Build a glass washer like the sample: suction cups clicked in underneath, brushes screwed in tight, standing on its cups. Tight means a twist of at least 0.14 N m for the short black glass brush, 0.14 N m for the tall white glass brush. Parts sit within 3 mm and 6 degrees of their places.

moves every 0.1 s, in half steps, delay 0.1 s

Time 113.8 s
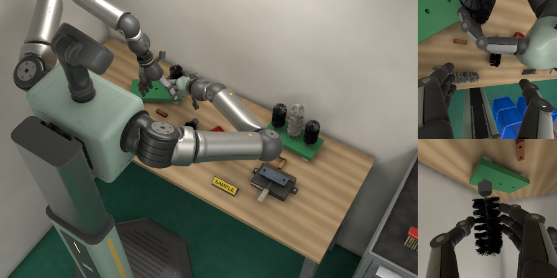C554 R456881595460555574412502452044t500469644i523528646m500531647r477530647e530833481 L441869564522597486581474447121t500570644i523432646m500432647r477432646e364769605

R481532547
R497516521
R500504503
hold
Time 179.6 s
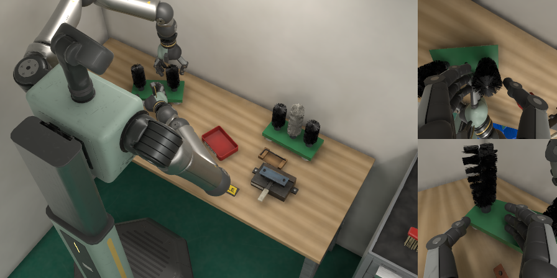C554 R423907600457538582588499547063t500459645i523540646m500540647r477540647e492875474 L449886608501600499599499489062t500539645i523462647m500459647r477463647e382783605

L499500498500392500500m500502500e501512502
L500500500500392500500e504504499
L499498498500392500500e503508500
L499500498499392498500e504502499
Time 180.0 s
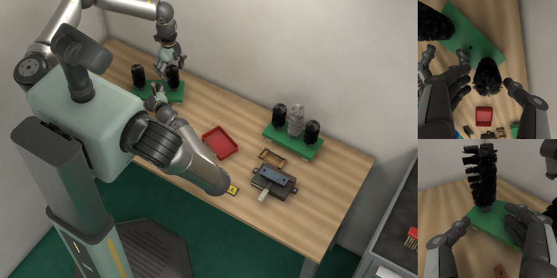C554 R423907600457538582588499547063t500459645i523540646m500540647r477540647e492876474 L450886608500600500577500564061t500540645i523462647m500461647r477461647e381786606

L497500500499394498500e500500500
Rr500500499 L497498500500394500500e506498498
L497500500500392500500e504502499
L499498498500392500500e504502499
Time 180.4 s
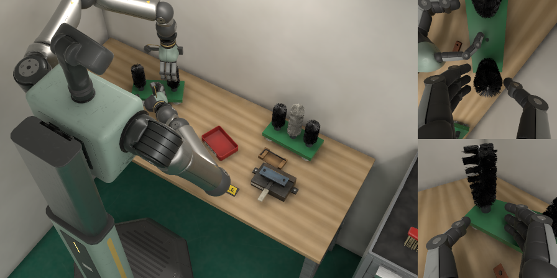C554 R423907600457538582588499547063t500459645i523540646m500540647r477540647e492876474 L449887609500600500507500600061t500540645i523462647m500461647r477461647e381786606

L499498498499392498500e498506501
Rr500500501 L499498498500392500500e500500500
L496500498500392500500e504502499
L499498498500394500500e506498498
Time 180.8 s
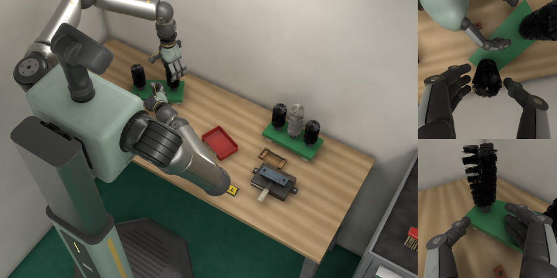C554 R423908600457538582588499547063t500459645i523540646m500540647r477540646e492876474 L449887609500600500432500573061t500540645i523462647m500461647r477461647e380786606

L499498498499392498500e498506501
L500498497499392498500e500500500
L497500497500392500500e504502499
L499498498500392500500e506496498
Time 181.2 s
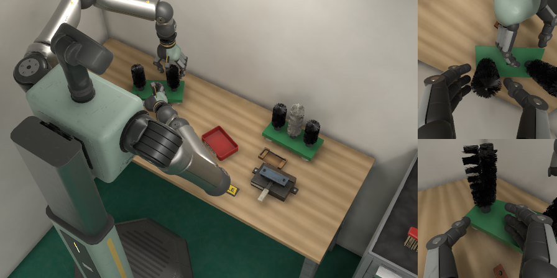C554 R423907600457538582588499547063t500459645i523540646m500540647r477540647e492875474 L449886608500600499400500501061t500540645i523462647m500461647r477461647e380786606

L499500498500392500500e504502499
L500498497500392500500
L499500496500400500500
L499500498502436499500
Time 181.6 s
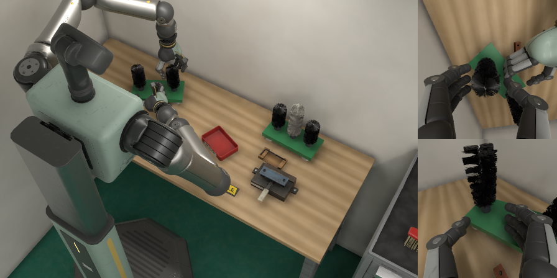C554 R423907600457538582588499547063t500459645i523540646m500540647r477540647e492875474 L449886608500600499430499429061t500540645i523462647m500461647r477461647e380787606

hold
Rr500499501 L500498500500498500500
hold
L500498497
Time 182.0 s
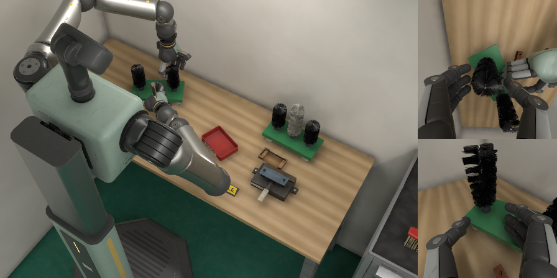C554 R423907600457538582588499547063t500459645i523540646m500540647r477540647e492875474 L449887608500600500445500417061t500540645i523462647m500461647r477461647e380790606

Lt500498500i500502500m500502500r500502500
L499498498500504500500t500495500i500505500m500505500r500505500
L499498498500506500500t500491500i500509500m500509500r500509500
L500500500500508500500t500489500i500511500m500511500r500511500
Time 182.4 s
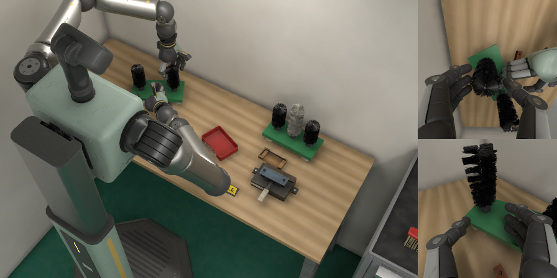C554 R423907600457538582589499547063t500459645i523540646m500540647r477540647e492875474 L449886608500600499443500418056t500537645i523465647m500464647r477464647e380790606

Rr500500499 L499500498500510500500t500499500i500500499m500501500r500499500
L499498498500518500500t500499499i500499499m500501499r500498499e503488497
L499498498500530500500t500496498i500500499m500504498r500499499
L499498498500562500500t500491497i500503499m500506498r500504499
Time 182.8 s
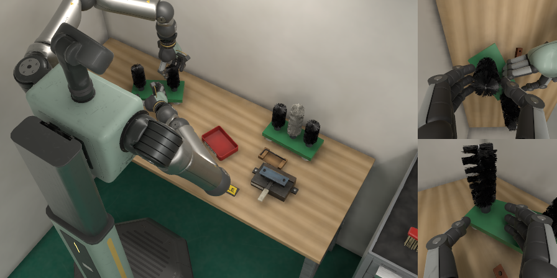C554 R423908600457538582588499547063t500459645i523540646m500540647r477540646e492875474 L449886608500600500434500425049t500532645i523469646m500466647r477468646e380788606

Rr500500501 L497500500500592500500t500492498m500506499
L500498500500604500500t500490499i500505500m500509499r500506500e508476494
L500498500500606500500t500491499i500505500m500510499
L500498500500608500500t500491499m500511499r500504500
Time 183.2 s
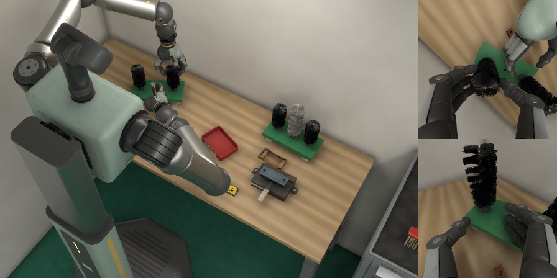C554 R423907600457538582588499547063t500459645i523540646m500540647r477540646e492876474 L449887608500600499402500482046t500530644i523473646m500466646r477473646e381785605

L502498499500610500500t500490498i500504500m500511499r500503500e512474490
Rr500499501 L502498499500610500500t500489498m500512499
L502498499501608502500
L502500499501606502500t500488497m500511498
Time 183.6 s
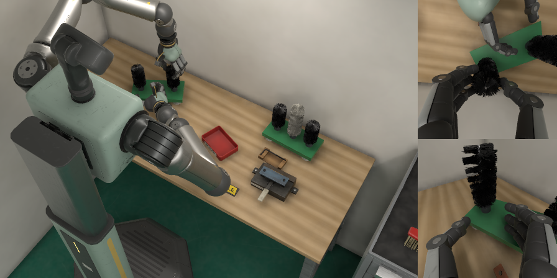C554 R423907600457538582589499547063t500459645i523540646m500540647r477540647e492876474 L449887609500600499420501560046t500530645i523476646m500467647r477475646e383779603

L500498497500608500500e509492495
L500498497500608500500e504500499
L500500497500608500500
L500500497500610500500e506500498
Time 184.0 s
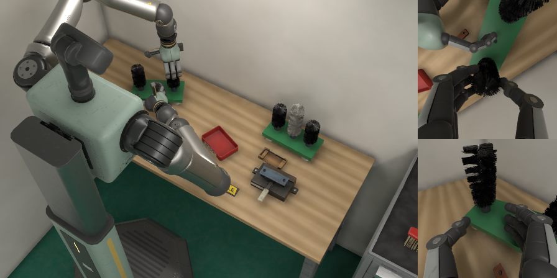C554 R423907600457538582589499546063t500459645i523540646m500540647r477540647e492875474 L449887609500600499487501599046t500530645i523476646m500467647r477475646e384776602

L500498497501608502500e503504500
Rr500500499 L500500497501608502500e501508502
L500500497500608500500
L497498497500608500500e500502500
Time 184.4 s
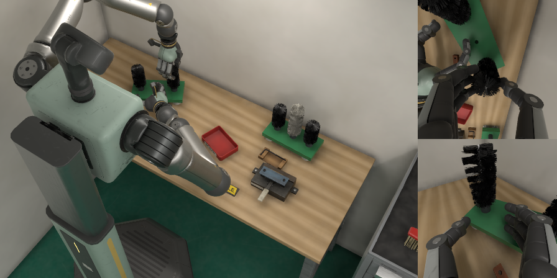C554 R423907600457538582589499546063t500459645i523540646m500540647r477540646e492875474 L450887609500600499564500577046t500530645i523476646m500467647r477475646e385776602

L497498497501608502500e500508503
Rr500500501 L497500497501608502500
L497500497500608500500e500500500
L496498498500608500500e500502500
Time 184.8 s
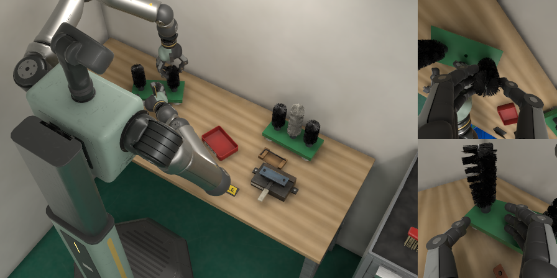C554 R423908600457538582588499547063t500459645i523540646m500540647r477540646e492875474 L450887608500600499600500506046t500530645i523476646m500467647r477475646e385776602

L496498498500608500500e497506503
L496500498501608502500e503504500
L497500500501608502500e500502500
L497498500500608500500
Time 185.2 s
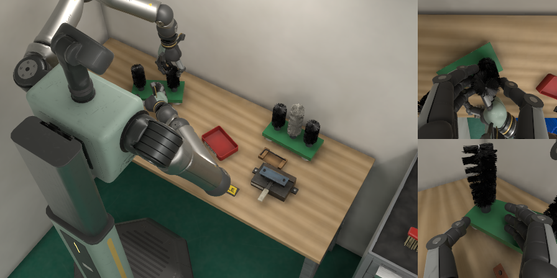C554 R423907600457538582588499547063t500459645i523540646m500540647r477540646e492875474 L450887608500600499574500432046t500530645i523476646m500467647r477475646e385776602

Rr500501501 L496498501500602500500
L496498501502564499500
L498498501502522499500
hold
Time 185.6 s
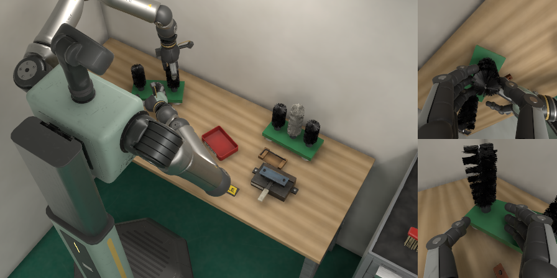C554 R423907600457538582588499547063t500459645i523540646m500540647r477540647e492876474 L449887608500600499524499403046t500530645i523476646m500467647r477475646e385773601

hold
L498498501500496500500t500491498i500501499m500508498
L498498501500494500500t500497500i500501500m500503500r500501500
L498498501500492500500t500501500i500499500m500499500r500499500
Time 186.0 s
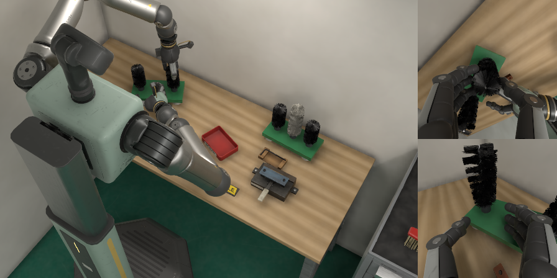C554 R423907600457538582588499547063t500459645i523540646m500540647r477540647e492876474 L449887608500600499525499403046t500530645i523476646m500467647r477475646e386773601

L497498500500490500500
L497500500500482500500i500499500m500499500r500498500
Rr500501500 L497500500500468500500t500500499i500498500m500499500
L500500500500438500500t500502500i500496500m500497500r500496500
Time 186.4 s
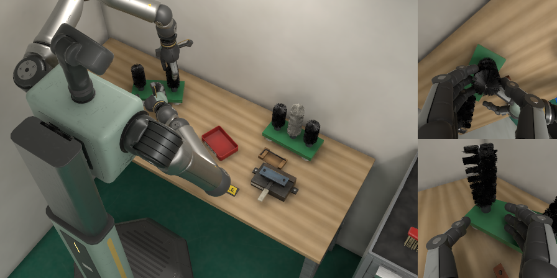C554 R423907600457538582589499547063t500459645i523540646m500540647r477540647e492876474 L449887608500600499536499407049t500533645i523475646m500466647r477473646e385774601

L500500500500410500500t500507500i500490500m500494500r500491500
L499500498500396500500t500509500i500488501m500493500r500490501
L499500498499392498500m500496500
L499498498499392498500t500503500i500495500m500499499r500495500
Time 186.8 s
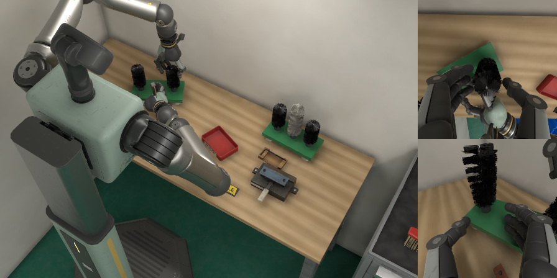C554 R423907600457538582588499547063t500459645i523540646m500540647r477540646e492876474 L449887608500600499586500449061t500539645i523465647m500460647r477465647e383779603

L499500498500392500500m500501500
L499500498500392500500m500502500
L499500498500392500500e498520504
L498498501500392500500
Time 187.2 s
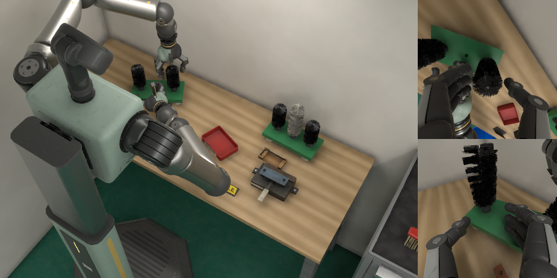C554 R423907600457538582588499547063t500459645i523540646m500540647r477540646e492876474 L449887608500600499596500528062t500541645i523462646m500461647r477462647e381785605

L500498500500394500500e503504500
L497500500500392500500e504500499
L499498498500392500500e502496499
L499500498500394500500e500502500
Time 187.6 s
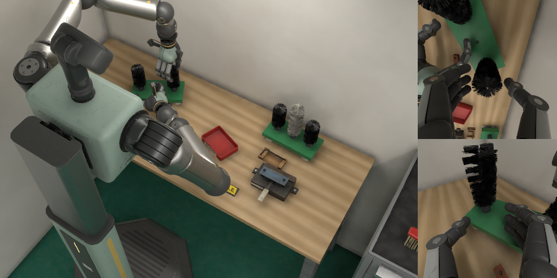C554 R423907600457538582588499547063t500459645i523540646m500540647r477540646e492875474 L449887609500600499546500589062t500541645i523462646m500461647r477461646e381787606

L499498498500392500500e500500500
Rr500500501 L497500500499392498500e498504501
L497498500500392500500e500498500
L499498498500392500500e504502499
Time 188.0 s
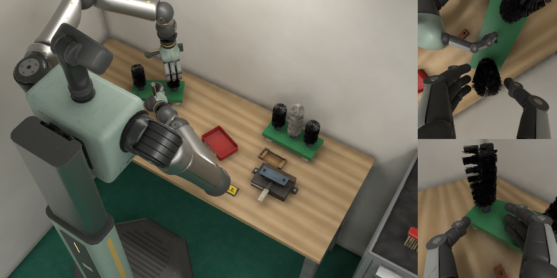C554 R423907600457538582588499547063t500459645i523540646m500540647r477540647e492875474 L449887609500600499467501594062t500541645i523462646m500461647r477461646e381787606

L500498497500394500500e502496499
L497500497500394500500
L499498498500394500500e500500500
L497500500499392498500e500500500
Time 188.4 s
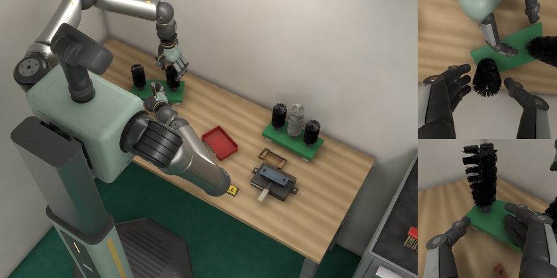C554 R423907600457538582589499547063t500459645i523540646m500540647r477540647e492876474 L449887608500600499409500542062t500541645i523462646m500461647r477461646e381787606

L499498498502392499500e500500500
Rr500501500 L497500497500392500500e504502499
L500498497500392500500e506498498
L500500500499392498500e500500500
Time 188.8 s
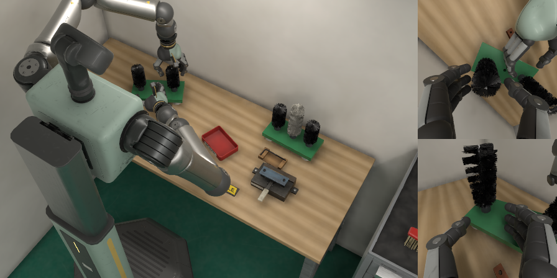C554 R423907600457538582589499546063t500459645i523540646m500540647r477540647e492875474 L449887608500600499407500463062t500541645i523462646m500461647r477461646e381787606

L499500498499400498500
L499500498500436500500
hold
hold
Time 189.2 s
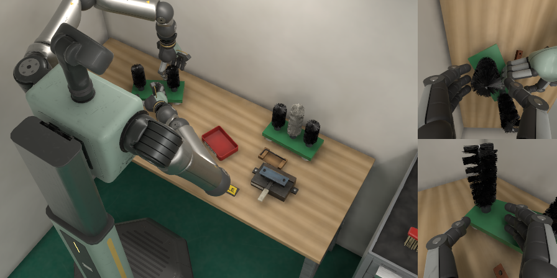C554 R423907600457538582589499547063t500459645i523540646m500540647r477540647e492875474 L449887608500600499443500418062t500541645i523462646m500461647r477461646e380788606

hold
L499498498500504500500t500496500i500503500m500504499r500503500
L499498498500506500500t500493500i500507500m500507499r500507500
L499498498500508500500t500490500i500510500m500510500r500510500
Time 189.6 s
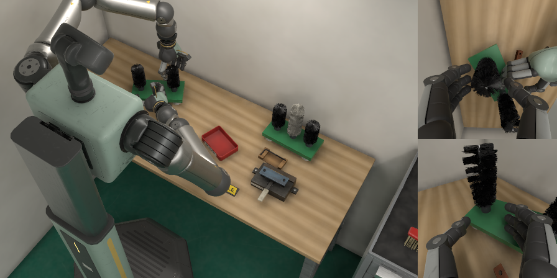C554 R423907600457538582588499547063t500459645i523540646m500540647r477540647e492875474 L449887608500600499442500419058t500539645i523463646m500463647r477463646e380788606

L499500498500510500500t500489500i500511500m500511500r500512500
L499500498500518500500t500499500i500499500m500499500r500499500
L497500497500532500500t500498499i500498500m500501499r500498500
L499500498500562500500t500494498i500499499m500504499r500499499e505484496
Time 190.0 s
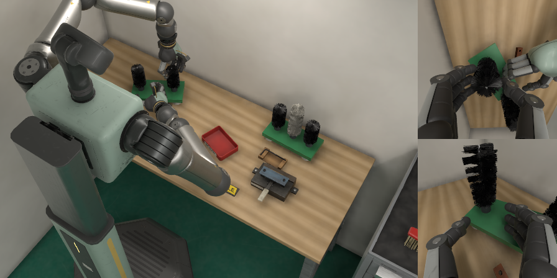C554 R423907600457538582589499547063t500459645i523540646m500540647r477540646e492875474 L449887608500600499433500426049t500533645i523470647m500466647r477470647e380788606

L500498500500590500500t500492498i500502499m500506499r500502499
L500498500500604500500t500489498i500506499m500510499r500506499
L500498500500608500500e511474491
L502496499500608500500i500505500m500511499r500505500
